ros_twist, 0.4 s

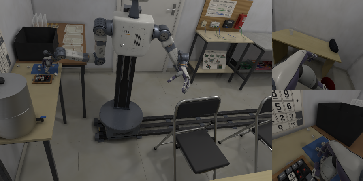R 76 -659 50, 29 -38 -88, -80 -60 -1, 9, tips 17 30 106, 17 65 108, 7 43 74, -9 40 66, -21 39 59. L 494 263 275, 52 -65 -56, -81 -58 -8, 96, tips 15 12 123, 21 -106 124, 4 -106 125, -13 -107 122, -28 -104 102. Base. Camera 1414 -153 955, -77 15 -62, 8 99 13

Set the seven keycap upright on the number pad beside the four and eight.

right_twist: {linear: {x: -0.126, y: -0.010, z: -0.028}, angular: {x: 0.01, y: 0.00, z: -1.35}}
right_gripper: {position: 0.009}
right_thumb: {thumb_x: 0.000, thumb_y: 0.000, thumb_z: 0.000}
right_index: {index_x: 0.000, index_y: 0.000, index_z: 0.000}
right_middle: {middle_x: 0.000, middle_y: 0.000, middle_z: 0.000}
right_ring: {ring_x: 0.000, ring_y: 0.000, ring_z: 0.000}
right_little: {little_x: 0.000, little_y: 0.000, little_z: 0.000}
left_twist: {linear: {x: 0.000, y: 0.000, z: 0.000}, angular: {x: 0.00, y: 0.00, z: 0.00}}
left_gripper: {position: 0.096}
left_thumb: {thumb_x: 0.000, thumb_y: 0.000, thumb_z: 0.000}
left_index: {index_x: 0.000, index_y: 0.000, index_z: 0.000}
left_middle: {middle_x: 0.000, middle_y: 0.000, middle_z: 0.000}
left_ring: {ring_x: 0.000, ring_y: 0.000, ring_z: 0.000}
left_little: {little_x: 0.000, little_y: 0.000, little_z: 0.000}
cmd_vel: {linear: {x: 0.000, y: 0.000}, angular: {z: 0.000}}
